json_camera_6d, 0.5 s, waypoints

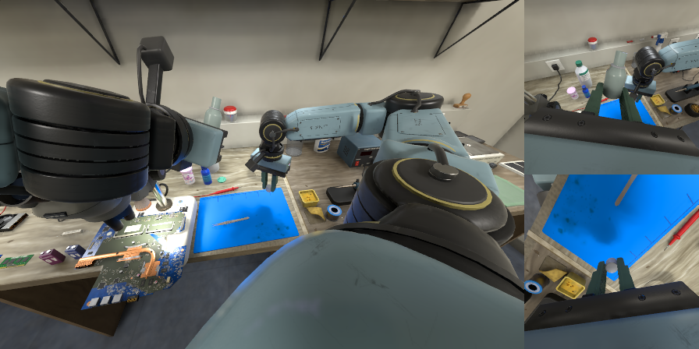R 23 39 581, -2 78 63, -90 -29 32, 20. L -99 -78 328, 12 -26 96, 95 32 -3, 29. Camera 483, 0 -77 -64
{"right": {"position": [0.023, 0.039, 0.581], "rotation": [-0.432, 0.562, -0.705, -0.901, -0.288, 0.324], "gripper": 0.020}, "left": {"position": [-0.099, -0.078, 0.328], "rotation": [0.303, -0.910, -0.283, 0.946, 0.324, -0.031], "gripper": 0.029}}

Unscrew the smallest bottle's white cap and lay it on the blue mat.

{"right": {"position": [0.028, 0.083, 0.617], "rotation": [-0.502, 0.545, -0.671, -0.865, -0.320, 0.387], "gripper": 0.000}, "left": {"position": [-0.099, -0.078, 0.328], "rotation": [0.303, -0.909, -0.285, 0.945, 0.324, -0.030], "gripper": 0.000}}
